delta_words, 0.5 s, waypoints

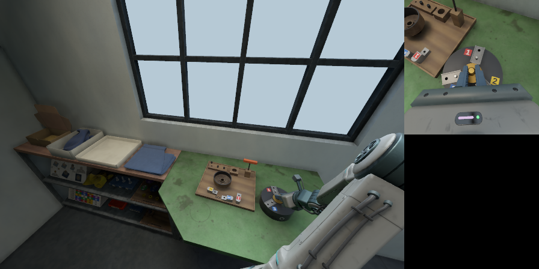R 386 653 457, -18 75 64, 96 -1 28, 15. Base. Camera 735, 0 53 85, 100 0 0

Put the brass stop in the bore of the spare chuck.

R down 5 open 15 B500500500
